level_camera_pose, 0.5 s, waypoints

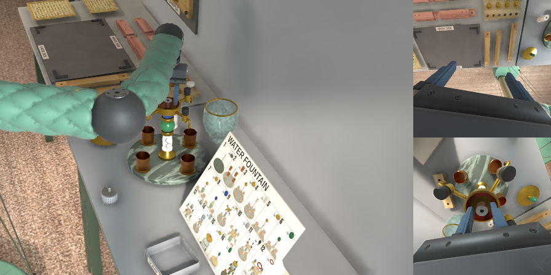R -71 948 1506, 0 100 0, -100 0 6, 38. L -346 708 2036, 0 100 0, 11 0 -99, 110. Base. Camera 1185, 3 58 81, 100 -5 0
R482737627500600500400500506038 L413677759500600500511500401110 B500500500

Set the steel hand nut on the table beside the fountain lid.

R482737627500600500426500568000
